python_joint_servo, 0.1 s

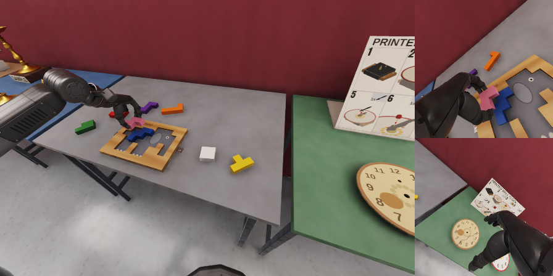R joints 31 113 32 115 -66 89 -145, 366 -344 1094, 0 0 -100, 100 0 0, 96, tips 15 -12 123, 21 106 124, 4 106 125, -13 107 122, -28 104 102. L joints 90 81 -66 98 80 -64 16, 543 457 835, -1 -1 -100, -100 4 1, 44, tips 14 -17 124, 23 -76 125, 6 -76 125, -10 -43 56, -22 -42 51. Torso joints 129. Base. Head 17 33. Camera 203 27 1199, 64 25 -73, 29 -95 -7
right.servo_j([0.540, 1.979, 0.559, 2.004, -1.151, 1.558, -2.527])
right.gripper.move(0.096)
right.move_thumb(0.015, -0.012, 0.123)
right.move_index(0.021, 0.106, 0.124)
right.move_middle(0.004, 0.106, 0.125)
right.move_ring(-0.013, 0.107, 0.122)
right.move_little(-0.028, 0.104, 0.102)
left.servo_j([1.565, 1.415, -1.153, 1.717, 1.398, -1.124, 0.281])
left.gripper.move(0.044)
left.move_thumb(0.014, -0.017, 0.124)
left.move_index(0.023, -0.076, 0.125)
left.move_middle(0.006, -0.076, 0.125)
left.move_ring(-0.010, -0.043, 0.056)
left.move_little(-0.022, -0.042, 0.051)
torso.move(0.129)
base.move(0.000, 0.000, 0.000)
head.move(0.302, 0.580)

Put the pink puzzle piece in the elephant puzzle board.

left.servo_j([1.532, 1.445, -1.158, 1.678, 1.438, -1.074, 0.200])
left.gripper.move(0.029)
left.move_thumb(0.015, -0.035, 0.121)
left.move_index(0.023, -0.067, 0.124)
left.move_middle(0.006, -0.067, 0.123)
left.move_ring(-0.011, -0.043, 0.056)
